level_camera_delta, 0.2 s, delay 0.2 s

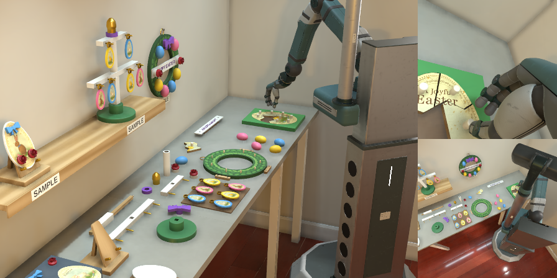R 307 976 2768, -3 100 1, -53 -2 85, 18, tips 15 30 124, 24 63 126, 6 63 125. Base. Camera 1046, 0 39 92, 100 -1 0

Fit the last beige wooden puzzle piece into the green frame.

R449483448515485512499t500500500i500501500m501500500 B500500500
